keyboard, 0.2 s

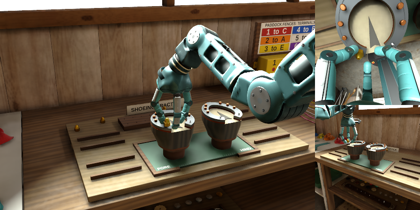R 47 385 820, 0 100 -1, 92 0 -39, 37, tips 0 -30 154, 22 13 152, -21 12 152. Base. Camera 1417, 0 38 92, 100 0 0

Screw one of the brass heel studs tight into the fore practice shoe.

> d1 w4 e6 x4 thumb 0 1 0 B 0 0 -0.1
